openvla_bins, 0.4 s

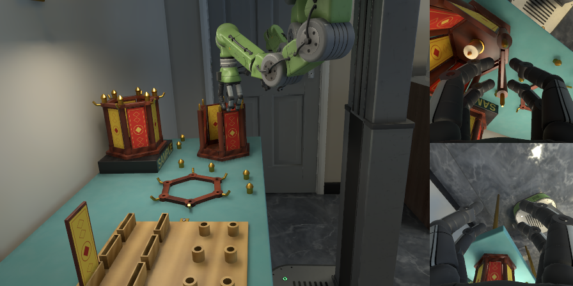R 296 -277 1634, 6 95 31, 85 11 -51, 51, tips 18 -33 147, 18 33 147, -18 32 146, -18 -32 146. L 60 -137 1234, 6 95 31, 40 26 -88, 20, tips 18 18 146, 18 -18 146, -18 -18 146, -18 18 146. Base. Camera 455, -6 -95 -31

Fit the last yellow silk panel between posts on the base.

128 128 128 128 128 128 102 128 128 128 128 128 128 128 128 128 128 128 128 108 112 82 125 113 126 41 128 128 128 128 128 128 128 128 128 128 128 128 128 128 128
